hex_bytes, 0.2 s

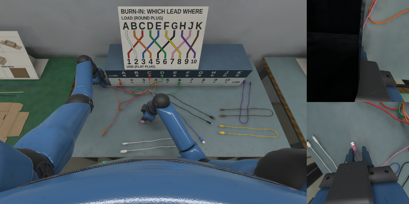R -48 742 306, -36 93 9, 25 0 97, 26. L -326 788 549, 17 98 3, -12 5 -99, 9. Base. Head 0 62. Camera 803, 0 88 47, 100 0 0

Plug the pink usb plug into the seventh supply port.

800800800800800800B8B800800800800800800FF1800800800800800
